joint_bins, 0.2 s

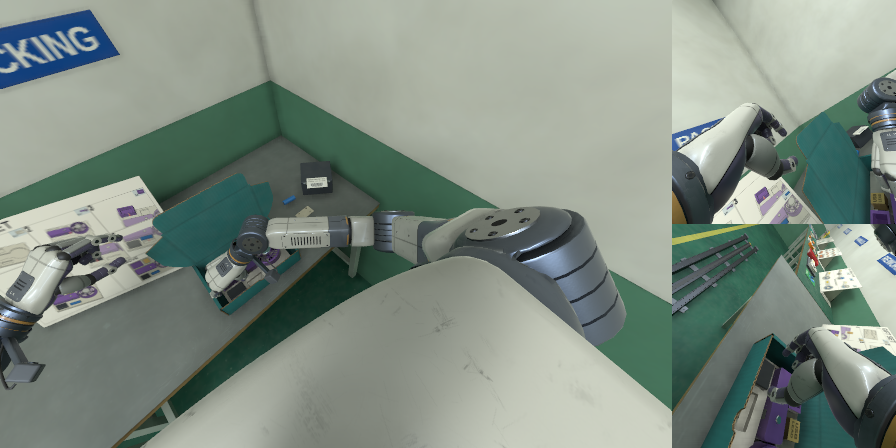R joints 34 20 -62 93 58 -53 -46, 460 64 873, 21 10 -97, -7 99 9, 37, tips 15 11 125, 15 82 125, 6 43 74, -10 40 63, -22 39 57. L joints 11 45 -13 102 128 -43 -76, 539 183 1102, 41 -71 -58, -29 50 -81, 22, tips 15 -21 124, 15 -73 125, 7 -44 74, -10 -40 66, -21 -39 59. Torso joints 819. Base. Camera 107 -42 1518, 45 -33 -83, -60 -80 0

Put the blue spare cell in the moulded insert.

130 129 129 133 128 123 133 98 128 128 128 128 128 128 128 128 128 128 128 129 128 128 129 128 128 128 128 128 128 128 61 128 128 128 128 128 128 128 128 128 128 128 128 128 128 128 128 128 128 128
